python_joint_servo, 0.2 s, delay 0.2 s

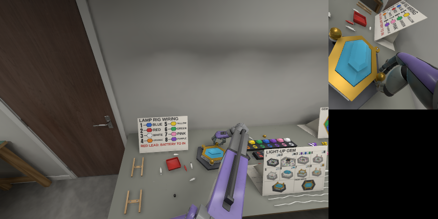R joints 50 84 189 35 -94 -105, 529 -412 939, 0 0 -100, 58 82 0, 29, tips 14 26 122, 24 69 123, 6 69 122, -9 32 78, -18 33 71. Torso joints 706. Base. Camera 42 150 1703, 80 -17 -57, -21 -98 0
arm.servo_j([0.874, 1.473, 0.189, 0.619, -1.644, -1.838])
arm.gripper.move(0.029)
arm.move_thumb(0.014, 0.026, 0.122)
arm.move_index(0.024, 0.069, 0.123)
arm.move_middle(0.006, 0.069, 0.122)
arm.move_ring(-0.009, 0.032, 0.078)
arm.move_little(-0.018, 0.033, 0.071)
torso.move(0.706)
base.move(0.000, 0.000, 0.000)

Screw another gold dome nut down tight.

arm.servo_j([0.875, 1.472, 0.189, 0.622, -1.644, -1.829])
arm.gripper.move(0.020)
arm.move_thumb(0.015, 0.032, 0.122)
arm.move_index(0.024, 0.063, 0.123)
arm.move_middle(0.006, 0.064, 0.122)
arm.move_ring(-0.009, 0.031, 0.078)
base.move(0.000, 0.000, 0.001)
